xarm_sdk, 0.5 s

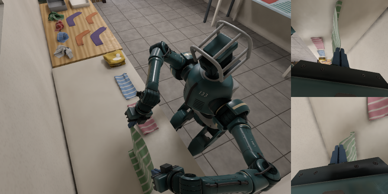R 530 50 1157, 39 -12 -91, -92 0 -40, 2. L 529 290 1157, 20 -58 -79, 97 0 25, 2. Base. Camera 663 458 1879, -29 -57 -77, -90 44 1
right.set_servo_cartesian([530.2, 49.6, 1157.5, -156.6, -6.4, -92.8])
right.set_gripper_position(15)
left.set_servo_cartesian([528.9, 289.5, 1157.1, 162.4, 34.2, 79.8])
left.set_gripper_position(18)
base.move(0.0, 0.0, 0.0)

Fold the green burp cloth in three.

right.set_servo_cartesian([491.3, 49.7, 1140.5, -159.7, -5.9, -92.3])
right.set_gripper_position(0)
left.set_servo_cartesian([490.4, 289.9, 1140.2, 163.5, 33.5, 80.4])
left.set_gripper_position(0)
base.move(0.0, 0.1, 0.0)
